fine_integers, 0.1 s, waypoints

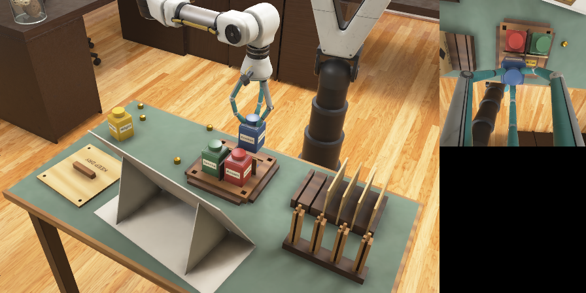R 330 -168 989, 0 0 -100, -52 -86 0, 36, tips 0 -24 198, 22 13 199, -20 12 198. Base. Camera 1285 149 1691, -71 -32 -62, -41 91 0
32963,-16826,98878,30254,-8451,66,3610,0,-2418,19840,2208,1262,19852,-2045,1207,19818,0,0,0

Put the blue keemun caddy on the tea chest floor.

32929,-16909,92935,30264,-8410,34,2117,0,-1112,19514,467,121,19251,-477,228,19322,72,-46,2
